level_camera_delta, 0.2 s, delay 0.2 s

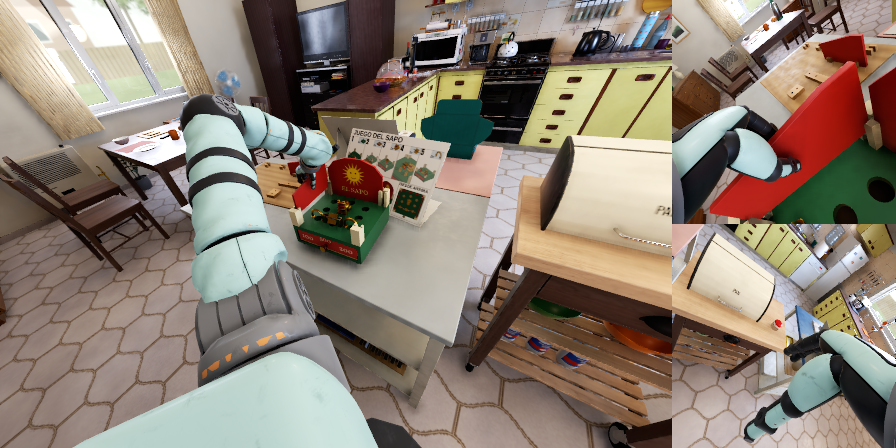R 398 40 -28, 0 100 0, 90 0 44, 81, tips 13 -10 103, 18 89 104, 3 90 105. L -136 386 694, 9 98 19, 83 3 -56, 3, tips 12 -31 105, 17 -47 105, 3 -46 105. Base. Head 64 36. Camera 574, -8 63 77, 99 12 0

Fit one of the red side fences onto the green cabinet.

R500500500t500500500 L500506499501500499497t503484494i500512495m501505498 B500500500 E499500
